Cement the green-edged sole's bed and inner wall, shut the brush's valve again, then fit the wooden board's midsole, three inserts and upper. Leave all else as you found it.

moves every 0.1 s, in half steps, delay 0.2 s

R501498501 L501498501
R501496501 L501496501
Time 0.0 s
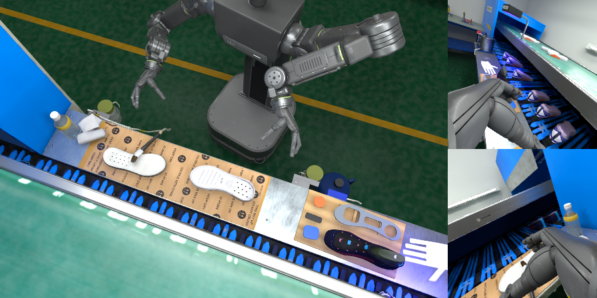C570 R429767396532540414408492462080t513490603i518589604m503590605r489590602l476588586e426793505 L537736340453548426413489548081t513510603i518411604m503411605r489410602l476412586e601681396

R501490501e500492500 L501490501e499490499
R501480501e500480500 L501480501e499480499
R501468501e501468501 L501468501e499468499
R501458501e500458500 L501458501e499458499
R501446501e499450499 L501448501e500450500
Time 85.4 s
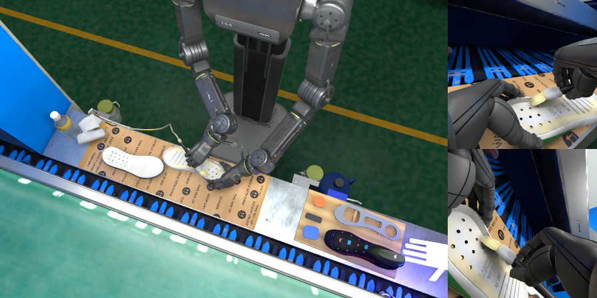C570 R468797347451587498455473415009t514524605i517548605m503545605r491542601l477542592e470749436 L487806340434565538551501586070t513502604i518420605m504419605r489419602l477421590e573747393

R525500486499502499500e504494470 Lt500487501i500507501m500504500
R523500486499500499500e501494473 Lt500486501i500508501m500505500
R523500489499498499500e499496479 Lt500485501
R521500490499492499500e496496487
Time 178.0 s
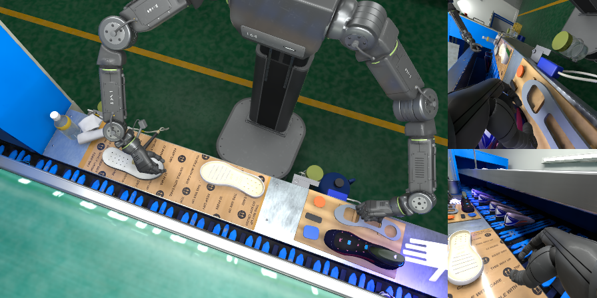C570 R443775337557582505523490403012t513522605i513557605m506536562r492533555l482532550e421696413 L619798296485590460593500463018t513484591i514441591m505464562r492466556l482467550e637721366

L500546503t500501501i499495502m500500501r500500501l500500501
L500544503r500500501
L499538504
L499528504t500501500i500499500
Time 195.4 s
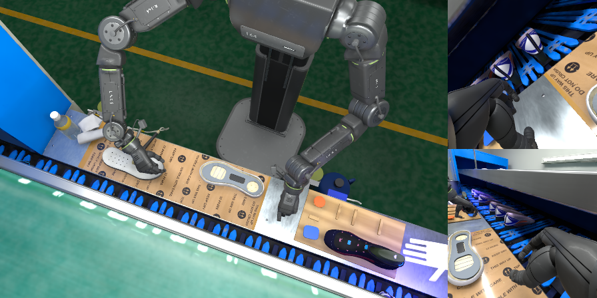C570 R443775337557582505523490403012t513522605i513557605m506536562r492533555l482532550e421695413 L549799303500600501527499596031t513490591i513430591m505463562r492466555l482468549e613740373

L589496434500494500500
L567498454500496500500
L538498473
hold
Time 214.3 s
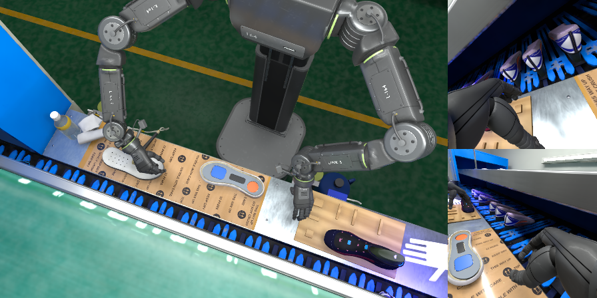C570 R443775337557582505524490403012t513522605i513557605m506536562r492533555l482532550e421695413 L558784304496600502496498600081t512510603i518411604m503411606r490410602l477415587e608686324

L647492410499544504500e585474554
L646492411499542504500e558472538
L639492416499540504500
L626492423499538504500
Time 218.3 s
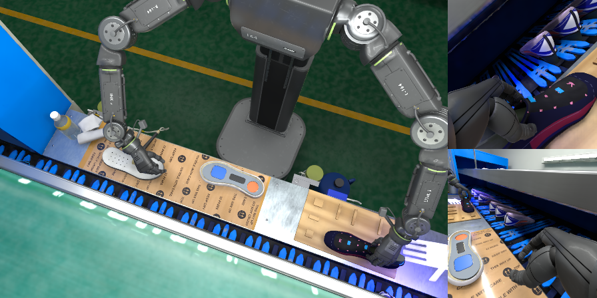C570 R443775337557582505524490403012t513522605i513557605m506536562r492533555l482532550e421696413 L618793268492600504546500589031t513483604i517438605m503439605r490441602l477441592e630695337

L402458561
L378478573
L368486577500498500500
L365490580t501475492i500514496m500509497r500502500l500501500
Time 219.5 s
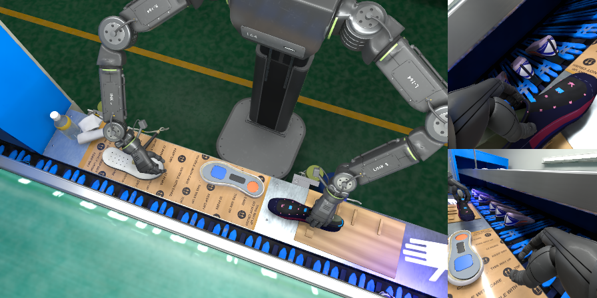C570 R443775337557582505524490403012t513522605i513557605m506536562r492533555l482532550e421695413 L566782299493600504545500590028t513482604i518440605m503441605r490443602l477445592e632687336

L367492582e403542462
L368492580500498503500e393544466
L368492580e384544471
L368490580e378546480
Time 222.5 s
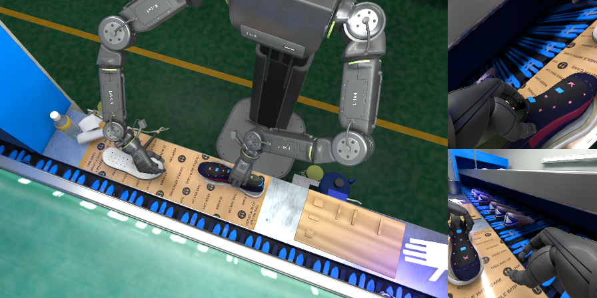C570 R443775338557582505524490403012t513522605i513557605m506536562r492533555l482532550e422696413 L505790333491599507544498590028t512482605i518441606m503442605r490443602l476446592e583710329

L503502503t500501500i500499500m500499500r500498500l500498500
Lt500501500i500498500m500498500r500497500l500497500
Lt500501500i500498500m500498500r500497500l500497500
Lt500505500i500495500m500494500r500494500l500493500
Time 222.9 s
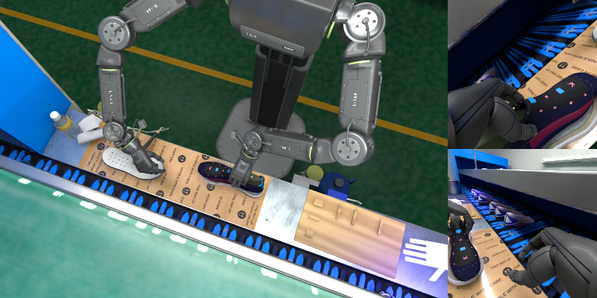C570 R443775337557582505523490403012t513522605i513557605m506536562r492533555l482532550e421695413 L505790333491599507544497590032t513485605i518440606m503441605r490442602l477445592e583710329

Lt500509499i500489499m500488499r500489500l499484500
Lt500513499i500485499m500484500r500485500l499482499
Li500490500m500490500l501487498
Lt500504500i500496500m500496500r499494500
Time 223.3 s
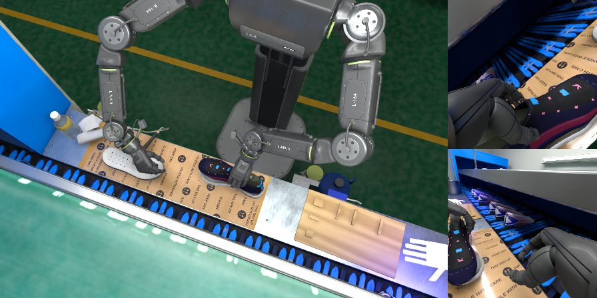C570 R443775337557582505523490403012t513522605i513557605m506536562r492533555l482532550e421695413 L506790333491599507544497590049t513492605i518431605m503431605r490432602l476431593e583710329

hold
Lt500499500i500501500
Lt500499500
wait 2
L503490500t500505500i500495500m500495500r500495500l500496499
L501478501t500510500i500490500m500489500r500489500l499492496e500484492
L500462503t500512499i500491500m500487500r500487500l499490495e499476487
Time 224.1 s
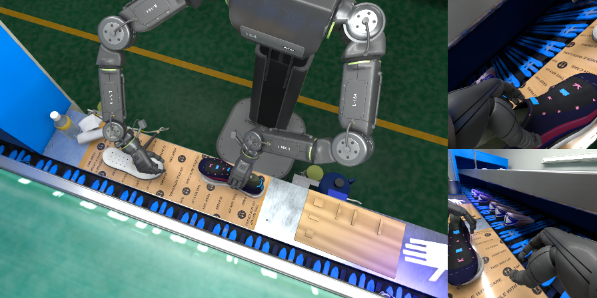C570 R443775337557582505523490403012t513522605i513557605m506536562r492533555l482532550e421695413 L506790333491599507544497590061t512498604i518424605m503424605r489424602l477423591e583710329

L499448504i500492499l499493497
L499426507501496504500
L506408511501490510500m500499500
L527408518500478523500e548478492
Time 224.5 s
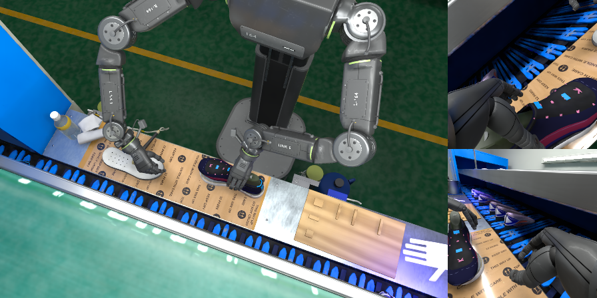C570 R443775337557582505523490403012t513522605i513557605m506536562r492533555l482532550e421695413 L505785333491599507544497590081t512509604i518413605m503411605r489411602l476412586e584707327

L552422527501464535500e574496503
L571440531503454545500
L575456536504450550500e602542537
L562470531504458544500e614588581
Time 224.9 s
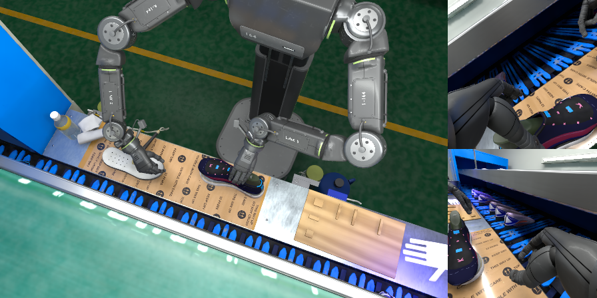C570 R443775337557582505524490403012t513522605i513557605m506536562r492533555l482532550e421695413 L508771336480598506534501594081t512511603i518413605m503410605r489410602l476413586e591704326

L551480523503466534500e611604606
L545486514500472525500e596592608
L544490510499474521500e573562591
L542490514499474524500e561542575
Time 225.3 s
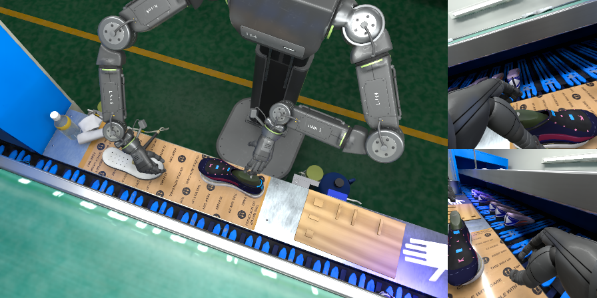C570 R443775337557582505523490403012t513522605i513557605m506536562r492533555l482532550e421695413 L517764341456590501510504599081t512511603i518413605m503410605r489410602l476413586e608715336

L551486520500466531500e565532579
L559480526501460538500e569526586
L559480526500462537500e563520586
L548484523500470531500e549514572
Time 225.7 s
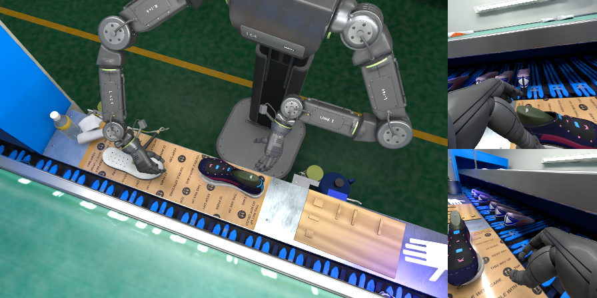C570 R443775337557582505524490403012t513522605i513557605m506536562r492533555l482532550e421696413 L524762343444583493494504600081t512511603i518413605m503410605r489410602l476413586e620724350

L528490514e530508547
L513496507500490508500
L504498501500496503500
L501500501
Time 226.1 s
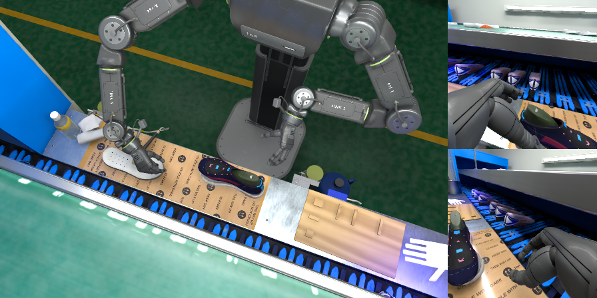C570 R443775338557582505523490403012t513522605i513557605m506536562r492533555l482532550e421696413 L532759346432572483476500597081t512511603i518413605m503410605r489410602l476413586e629726362

hold
L503500503
hold
hold
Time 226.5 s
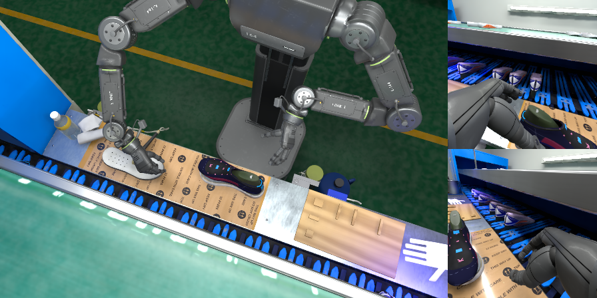C570 R443775337557582505524490403012t513522605i513557605m506536562r492533555l482532550e421696413 L532759346432571482474500597081t512511603i518413605m503410605r489410602l476413586e630727363

L503500503
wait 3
L484506496499512490500e489510500
L466514489497524477500e473522501
L441522480494542460500e451534498
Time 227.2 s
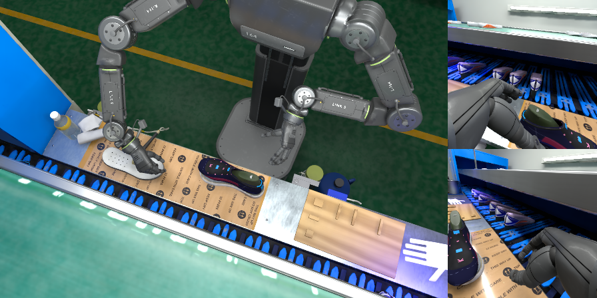C570 R443775337557582505524490403012t513522605i513557605m506536562r492533555l482532550e421696413 L532759346432571482474500597081t512511603i518413605m503410605r489410602l476413586e630726363

L422528473494554449500e427536480
L410530471493562442500e404528452
L404532469493566439500e388514430
L401534471492568438500e377496416
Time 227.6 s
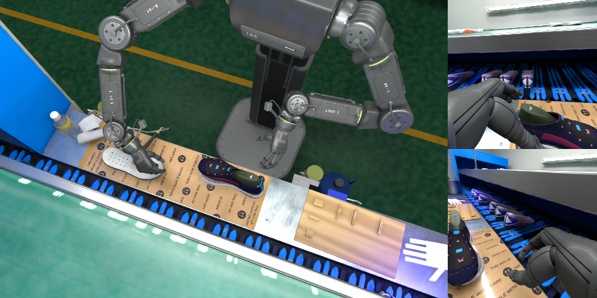C570 R443775337557582505523490403012t513522605i513557605m506536562r492533555l482532550e421695413 L524763344444582492494505600081t512511603i518413605m503410605r489410602l476413586e623731363

L404540471492566441500t500497501i500503501m500503500r500503500l500503501e373482415
L425560476493554450500t500492501i500508500m500509500r500509500l500507503e394482436
L451582481494540463500t500489501i500510500m500512500r500512500l500505502e424492466
L479584487497522477500t500496501i500500499m500502500r500507500l500502501
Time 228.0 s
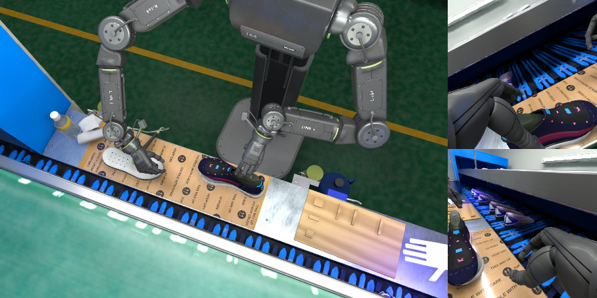C570 R443775337557582505523490403012t513522605i513557605m506536562r492533555l482532550e421695413 L509770339475597504533505594081t512510603i518413605m503411605r489411602l477414587e604732351

L500576492t500489501i500504500m500503500r500504500l499500500
L513562493t500497500i500502500m500504500r500502500
L517548494t500496500i500504500m500503500r500504500l500503501
L516532496t500504499m500501500r500502500l500506501
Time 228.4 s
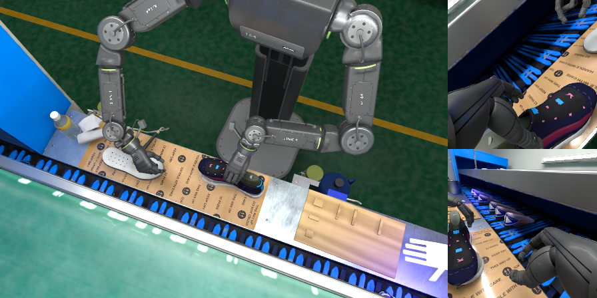C570 R443775337557582505523490403012t513522605i513557605m506536562r492533555l482532550e421695413 L503783336493600505549500587068t512500605i518420605m503419605r489421602l477421590e594732347

Lt500499499i500505500m500505500r500505500l500508501
Li500505500r500505500l500506500
Lt500496500i500505500m500505500r500505500l500506500
Lt500495500i500505500m500505500r500505500l500506500
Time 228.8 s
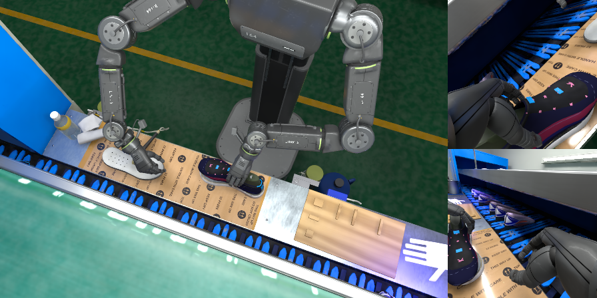C570 R443775337557582505523490403012t513522605i513557605m506536562r492533555l482532550e421695413 L505789335493600504549500587061t513498605i518425605m503423605r489425602l477428592e596733349

Lt500495500i500505500m500505500r500505500l500506500
L501498501t500495500i500505500m500505500r500505500l500506500
Lt500495500i500505500m500505500r500505500l500506500
Lt500495500i500502500m500505500r500505500l500506500
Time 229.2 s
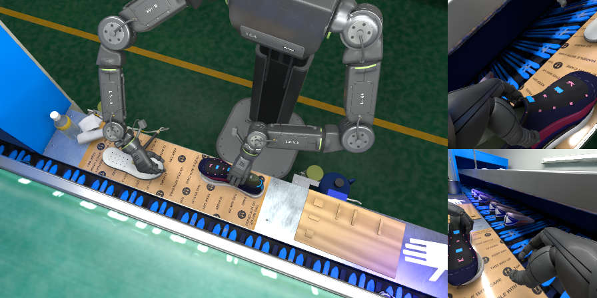C570 R443775337557582505523490403012t513522605i513557605m506536562r492533555l482532550e421695413 L506790335493600504549500587049t513492604i518432605m503430605r489432602l477435591e596733349

Lt500495500i500499500m500505500r500505500l500502500
Lt500495500i500499500m500505500r500505500l500499500
Lt500495500m500501500r500502500
Lt500495500r500499500
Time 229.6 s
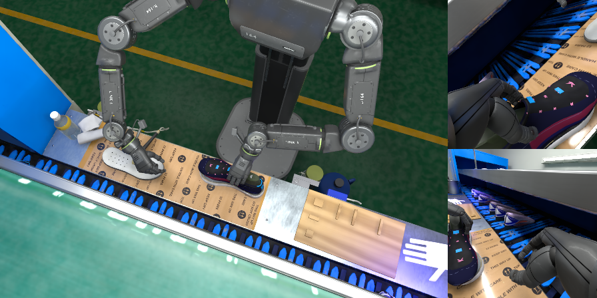C570 R443775337557582505523490403012t513522605i513557605m506536562r492533555l482532550e421695413 L505790335493600504549500587039t513487604i518434605m503436605r489438602l477441592e596733349

Lt501492499i500505500m500503499r500502500
Lt501484496i500509498m500507498r500503499l500501500
Lt502478493i500513497m500510497r501505499
L503494500i500511498r501505499
L503488500499498501500t502478494i499512498m501510498l500502500
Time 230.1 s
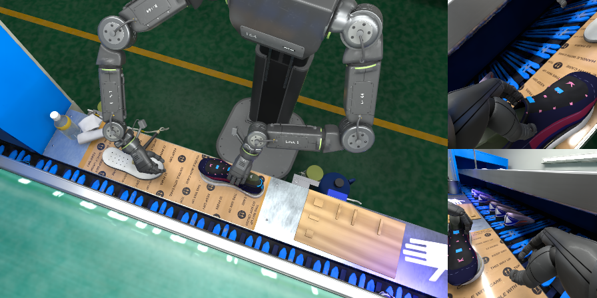C570 R443775337557582505523490403012t513522605i513557605m506536562r492533555l482532550e421695413 L505790335493600504549500587033t513482604i518436605m503437605r489438602l477440592e596733349

L504488496499492501500
L504488493499488501500t501478494i499513498m500510498r500504499
L504490493500490500500t501477493m500510497r500504499l500501500
hold
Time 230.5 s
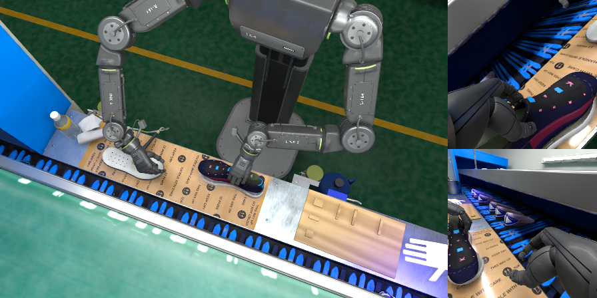C570 R443775337557582505523490403012t513522605i513557605m506536562r492533555l482532550e421695413 L506789335492600504547500588030t514480604i517438605m504439606r490440602l477442592e596733349

Lt501476492i500513497m501511497l500501500
L501490501
hold
hold
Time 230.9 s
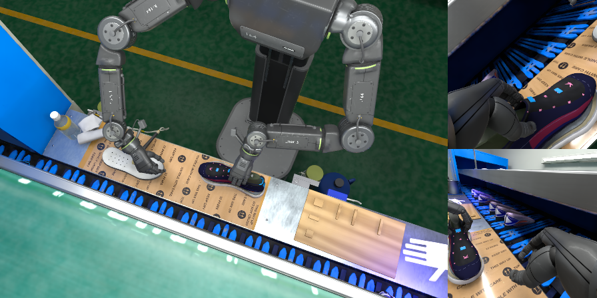C570 R443775337557582505523490403012t513522605i513557605m506536562r492533555l482532550e421695413 L506789334492600504544500590028t514480604i517439605m503440606r490441602l477442592e595733349

hold
hold
L504498499503502503500
L504502496504506504500
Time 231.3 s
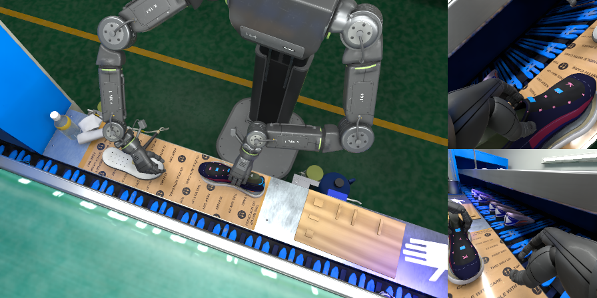C570 R443775337557582505523490403012t513522605i513557605m506536562r492533555l482532550e421695413 L506788334492600504544500590028t514480604i517439605m504440606r490442602l477443592e595733349

L506506497
L503506500
L501508501t500476492l500501500
L501508501
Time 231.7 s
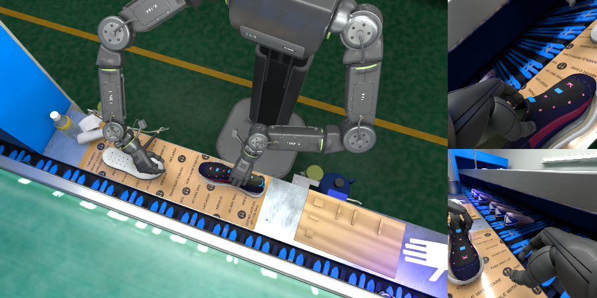C570 R443775337557582505523490403012t513522605i513557605m506536562r492533555l482532550e421695413 L506789333491599506546499589028t513480604i517439605m504440606r490442602l477443592e596733349

hold
hold
L504502501
L504498501
